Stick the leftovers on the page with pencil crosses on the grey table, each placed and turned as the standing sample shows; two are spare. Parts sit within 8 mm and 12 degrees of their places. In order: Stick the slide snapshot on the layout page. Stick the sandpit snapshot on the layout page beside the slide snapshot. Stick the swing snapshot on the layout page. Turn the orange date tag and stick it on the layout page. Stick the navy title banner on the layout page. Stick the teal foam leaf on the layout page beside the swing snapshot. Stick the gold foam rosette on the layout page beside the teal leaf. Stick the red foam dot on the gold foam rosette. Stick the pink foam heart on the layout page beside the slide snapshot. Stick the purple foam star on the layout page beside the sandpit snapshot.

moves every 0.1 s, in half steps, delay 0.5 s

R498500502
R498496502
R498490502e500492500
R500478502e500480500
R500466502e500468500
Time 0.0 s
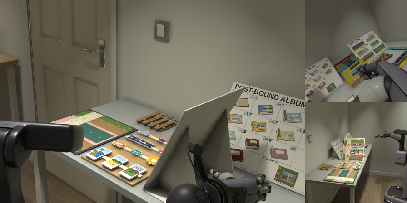C520 R547600419510527596599504489081t513490603i518589604m503590605r489590602e516619312

R500456502e500458500
R498446502e500450500
R498436502e500442502
R498434502e500440502
R500438502e500442500
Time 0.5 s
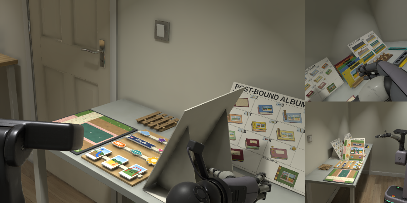C520 R547598419510527596599504489081t513490603i518589604m503590605r489590602e515617312

R498440502e498442500
R498446502e500446500
R498446502e500446500
R500446502e500446500
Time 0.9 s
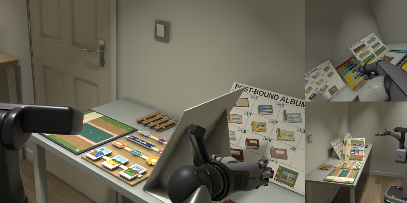C520 R547589419510527596599504489081t513490603i518589604m503590605r489590602e515608312

R500446502e500446500
R500444502e500446500
R498446502e500446500
R498444502e500446500
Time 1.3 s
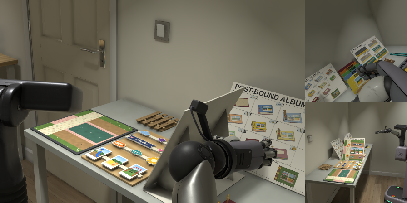C520 R547579419510527596599504489081t513490603i518589604m503590605r489590602e515598312

R498446502e500446500
R498446502e500446500
R498446502e500446500
R500444502e500446500
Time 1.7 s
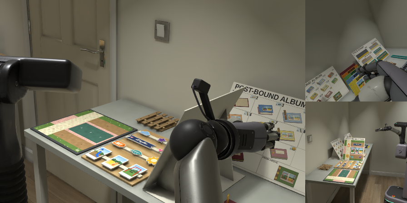C520 R547570419510527596599504489081t513490603i518589604m503590605r489590602e515589312

R500444502e500446500
R500446502e500446500
R497446504e500446500
R498448502e500448500
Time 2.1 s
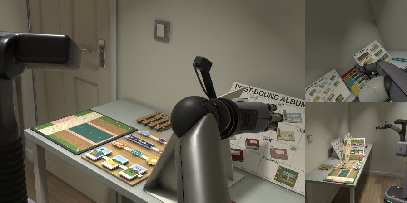C520 R547561419510527596599504489081t513490603i518589604m503590605r489590602e515580312

R498446502e500448500
R498446502e500448500
R498448502e500448500
R498454502e500450498
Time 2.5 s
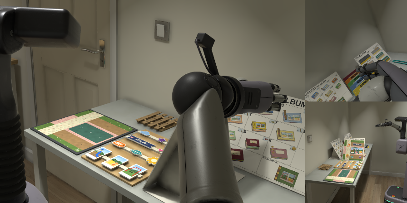C520 R547552419510527596599504489081t513490603i518589604m503590605r489590602e515571312

R498462502e503456496
R500472502e503468496
hold
hold
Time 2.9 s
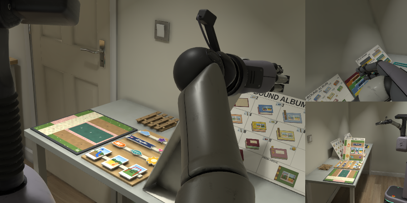C520 R547543419510527596599504489081t513490603i518589604m503590605r489590602e515562312

hold
hold
B501502501
B502506505
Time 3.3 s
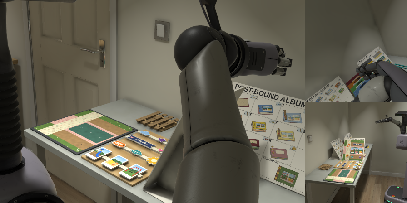C520 R547537419510527596599504489081t513490603i518589604m503590605r489590602e516556311

B504513510
B507521515
B510529519
B512536524
R499500506 B513542529
